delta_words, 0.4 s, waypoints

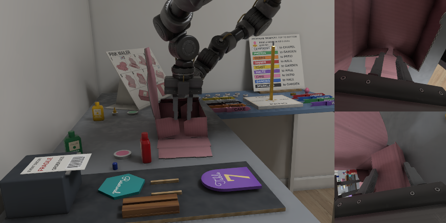R 27 221 1076, -63 64 -43, 3 58 82, 64. L 35 232 857, -5 100 6, 100 5 -1, 29. Base. Camera 305, -1 25 97, 100 5 0

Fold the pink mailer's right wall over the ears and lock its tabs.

R left 2 down 23 near 7 tipaway 20 tipright 1 close 19 L down 7 near 2 tipaway 0 open 1 B500500500
